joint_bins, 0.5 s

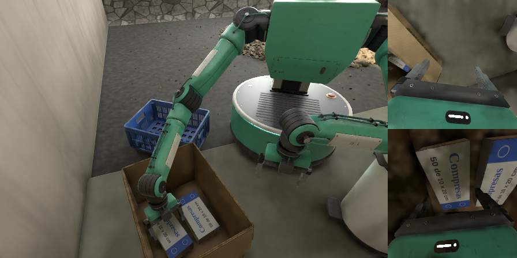R joints 50 28 -50 38 68 -64 -59, 739 -374 85, 15 22 -96, -84 55 0, 110. L joints 64 9 -69 85 62 -103 68, 583 -39 322, 0 0 -100, 0 100 0, 110. Torso joints 68. Camera 1028 -138 857, -71 -28 -64, -34 94 -4

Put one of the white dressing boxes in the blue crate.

133 109 131 85 130 142 103 255 128 128 128 128 128 128 128 255 128
